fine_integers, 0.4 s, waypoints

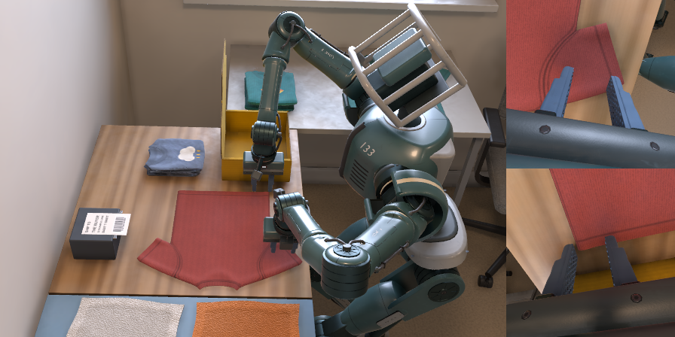R 360 -93 49, -1 -9 -100, 100 -2 -1, 34. L 311 143 54, 0 -25 -97, -100 2 0, 40. Base. Camera 432 1168 1220, -3 -75 -66, -100 1 3
36048,-9341,4934,21977,21625,-1050,3400,31081,14267,5358,20668,-21035,2719,4000,0,0,0

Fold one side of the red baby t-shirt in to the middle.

36087,-9880,1498,21938,21592,-1103,3400,30681,13292,2144,20749,-20960,2858,4000,-20,-4,-1
